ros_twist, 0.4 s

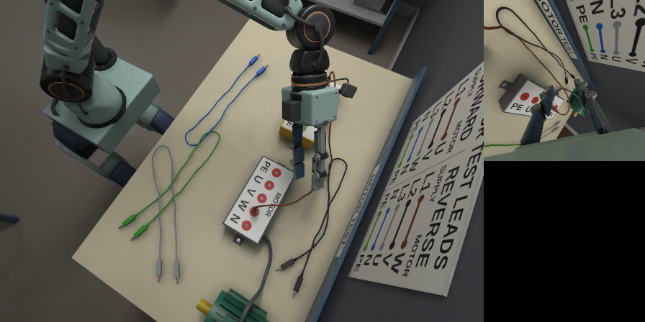R 646 62 155, 41 -58 -70, 71 -28 65, 49. Base. Camera 631 -142 700, -21 28 -94, 86 50 -5

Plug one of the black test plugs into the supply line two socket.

twist: {linear: {x: 0.091, y: -0.220, z: -0.054}, angular: {x: -0.52, y: 0.93, z: 0.39}}
gripper: {position: 0.049}
cmd_vel: {linear: {x: 0.000, y: 0.000}, angular: {z: 0.000}}
